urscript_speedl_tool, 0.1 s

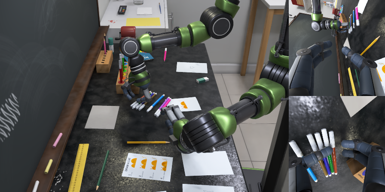R -51 722 1101, -20 97 14, -80 -24 55, 18, tips 0 -17 128, 12 17 131, -12 18 131. L 62 577 782, -33 15 93, 12 99 -12, 22, tips 0 20 146, 12 -19 147, -12 -18 146. Base. Camera 734, -1 54 84, 100 2 0

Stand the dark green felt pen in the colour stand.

speedl(in_tool([0.088, 0.003, 0.001, 0.00, 0.00, 0.00]), a=5) # right
rq_move(213) # right
set_thumb([0.000, 0.000, 0.000]) # right
set_index([0.000, 0.000, 0.000]) # right
set_middle([0.000, 0.000, 0.000]) # right
speedl(in_tool([0.000, 0.000, 0.000, 0.00, 0.00, 0.00]), a=5) # left
rq_move(211) # left
set_thumb([0.000, 0.000, 0.000]) # left
set_index([0.000, 0.000, 0.000]) # left
set_middle([0.000, 0.000, 0.000]) # left
set_base([0.000, 0.000, 0.00])
